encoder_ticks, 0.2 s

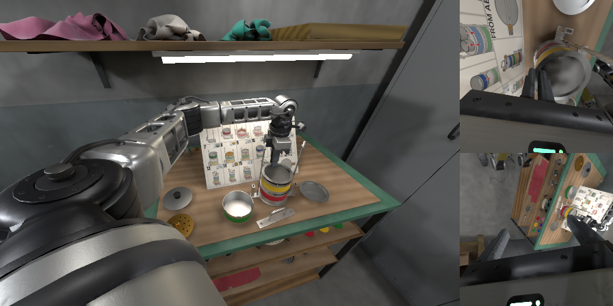R joints 140 89 -84 125 -35 103 -127, 223 -260 1268, 11 52 -85, -13 85 50, 110. L joints 82 48 -82 79 -94 91 -8, 518 294 991, -1 -3 -100, -63 -78 3, 7. Torso joints 464. Base. Head 49 35. Camera 98 66 1354, 54 61 -58, 75 -66 0
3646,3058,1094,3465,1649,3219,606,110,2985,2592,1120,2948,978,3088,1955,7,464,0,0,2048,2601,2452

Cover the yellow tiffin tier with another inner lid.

3645,3056,1093,3463,1648,3218,606,110,2977,2590,1117,2946,975,3079,1955,0,464,0,0,2048,2600,2452
